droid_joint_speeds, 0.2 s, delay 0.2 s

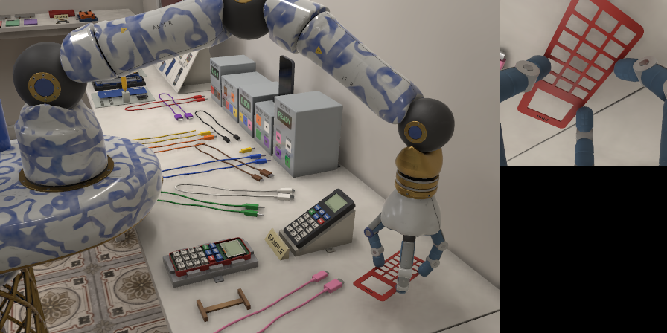R joints 13 67 -46 69 48 62 6, 528 -352 57, 0 -1 -100, 36 -93 1, 59, tips 0 -40 146, 32 20 146, -30 18 146. Torso joints 591. Base. Camera 59 -854 567, 34 83 -45, 93 -38 0

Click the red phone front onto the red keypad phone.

[-0.09, -0.42, 0.20, 0.66, -0.23, -0.35, -1.30, 0.68, 0.000, 0.000, 0.000, 0.000, 0.000, 0.000, 0.000, 0.000, 0.000, -0.001, 0.000, 0.000, 0.00]
